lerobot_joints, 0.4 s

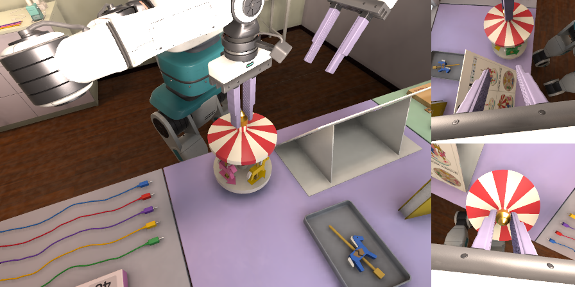R joints 110 47 -93 120 -72 93 81, 366 -172 234, 0 0 -100, -13 -99 0, 28. L joints 86 30 -59 93 -72 93 -35, 442 26 312, -11 -53 -84, -98 21 0, 52. Torso joints 330. Base. Camera 643 -498 629, -51 43 -75, 72 69 -9
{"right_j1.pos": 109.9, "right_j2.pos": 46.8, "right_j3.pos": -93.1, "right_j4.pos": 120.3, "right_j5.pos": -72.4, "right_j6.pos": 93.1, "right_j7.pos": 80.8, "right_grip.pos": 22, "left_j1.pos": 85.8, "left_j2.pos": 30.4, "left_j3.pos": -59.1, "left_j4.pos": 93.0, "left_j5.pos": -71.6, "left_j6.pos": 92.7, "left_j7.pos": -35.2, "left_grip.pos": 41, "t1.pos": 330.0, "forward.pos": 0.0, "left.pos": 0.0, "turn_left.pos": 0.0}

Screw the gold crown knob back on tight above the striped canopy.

{"right_j1.pos": 112.9, "right_j2.pos": 46.7, "right_j3.pos": -96.6, "right_j4.pos": 120.3, "right_j5.pos": -71.3, "right_j6.pos": 90.9, "right_j7.pos": 131.2, "right_grip.pos": 0, "left_j1.pos": 85.8, "left_j2.pos": 30.3, "left_j3.pos": -59.1, "left_j4.pos": 92.9, "left_j5.pos": -71.6, "left_j6.pos": 92.8, "left_j7.pos": -35.2, "left_grip.pos": 41, "t1.pos": 329.9, "forward.pos": 0.0, "left.pos": 0.0, "turn_left.pos": 0.0}
